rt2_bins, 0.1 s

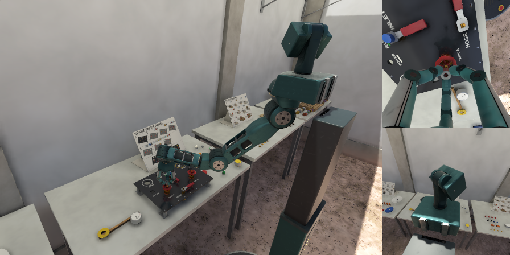R 494 279 143, 0 0 -100, -67 74 0, 15, tips 0 -16 153, 13 8 153, -14 8 152. Base. Camera -239 830 899, 65 -64 -42, -69 -72 4

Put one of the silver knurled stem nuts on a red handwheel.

0 128 128 126 128 128 128 255 128 128 128 128 128 128 128 128 128 128 128 128
